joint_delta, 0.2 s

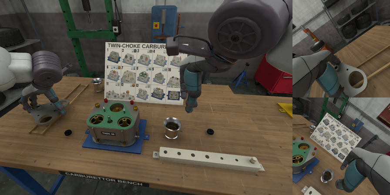R joints 135 59 -81 118 74 -80 51, 719 -210 1043, 0 0 -100, 99 15 0, 23, tips 21 28 153, 22 88 155, 8 54 93. L joints 144 48 -115 100 74 -107 138, 764 371 889, 0 5 -100, 0 -100 -5, 119, tips 21 19 149, 30 -133 152, 6 -132 155. Torso joints 300. Camera 385 -147 1284, 80 14 -59, 16 -99 -1

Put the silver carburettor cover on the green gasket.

R499501499500499501500501t500500500i500499500m500500499 L516499505525490506463496t498490502i498514504m501511501 T501
